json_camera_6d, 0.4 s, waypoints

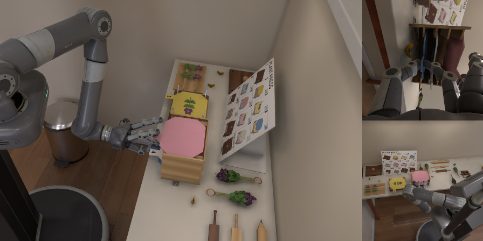R -105 97 1236, 97 25 6, 22 -67 -71, 0, tips 0 -12 175, 30 114 166, 0 9 177, -30 115 165. Base. Camera 1006, 9 -70 -71
{"arm": {"position": [-0.105, 0.097, 1.236], "rotation": [0.138, -0.701, 0.699, 0.215, -0.668, -0.712], "gripper": 0.000, "thumb": [0.000, -0.012, 0.175], "index": [0.030, 0.114, 0.166], "middle": [0.000, 0.009, 0.177], "ring": [-0.030, 0.115, 0.165]}, "base": [0.000, 0.000, 0.000]}

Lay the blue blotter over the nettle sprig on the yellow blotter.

{"arm": {"position": [-0.149, 0.084, 1.232], "rotation": [0.137, -0.701, 0.699, 0.196, -0.673, -0.713], "gripper": 0.000, "thumb": [0.000, 0.008, 0.165], "index": [0.030, 0.101, 0.174], "middle": [0.000, -0.022, 0.159], "ring": [-0.030, 0.102, 0.173]}, "base": [0.000, 0.000, 0.000]}
